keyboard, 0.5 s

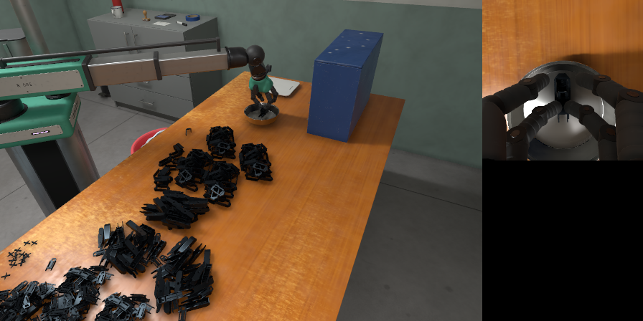R 79 633 1225, 18 94 30, 87 -1 -49, 27, tips 18 -21 147, 18 22 147, -18 9 147, -18 -9 147. Camera 698, -2 61 79, 100 4 0

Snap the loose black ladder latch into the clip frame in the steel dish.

> d7 f1 w13
